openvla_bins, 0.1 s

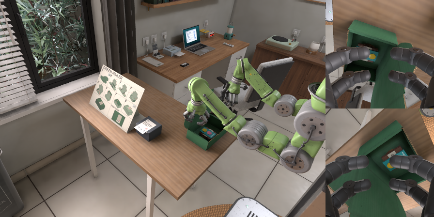R 393 -31 1341, -22 82 52, 19 56 -81, 25, tips 19 -21 131, 18 20 131, -18 20 130, -18 -20 131. L 179 66 1166, 7 66 75, -89 -29 34, 25, tips 19 20 131, 18 -20 131, -18 -20 130, -18 21 131. Base. Camera 953, 7 -80 -60

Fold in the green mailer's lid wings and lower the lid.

131 122 130 129 115 121 51 128 128 128 128 128 128 128 128 128 128 128 128 119 122 135 129 139 137 51 128 128 128 128 128 128 128 128 128 128 128 128 128 128 128
